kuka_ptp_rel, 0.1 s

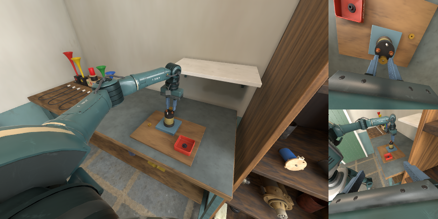R joints 32 56 4 114 -58 87 -39, 383 -226 357, 13 89 -43, 99 -11 7, 110. L joints 82 38 -79 58 -99 93 -156, 592 328 139, 0 1 -100, -8 100 1, 27. Torso joints 446. Base. Head 34 36. Camera 102 49 537, 67 45 -59, 55 -83 0

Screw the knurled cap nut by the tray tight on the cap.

L: PTP_REL {A1 -0.14, A2 0.13, A3 0.32, A4 0.45, A5 -0.53, A6 0.11, A7 12.14}
